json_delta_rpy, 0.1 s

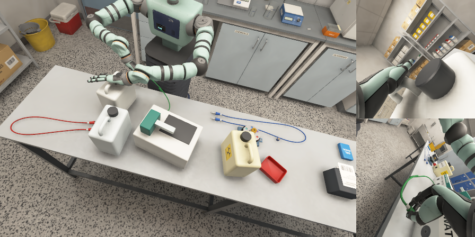R 471 25 58, 22 1 -98, -2 100 0, 9, tips 13 27 104, 20 49 106, 5 49 105. L 660 8 156, 26 -39 -88, -49 74 -47, 25, tips 48 -87 62, 23 -121 81, 4 -129 86. Base. Camera 1040 527 853, -50 -18 -85, -48 87 11

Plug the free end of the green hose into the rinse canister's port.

{"right": {"grip": 0.00}, "left": {"position": {"x": -0.2, "y": -0.2, "z": -0.4}}}
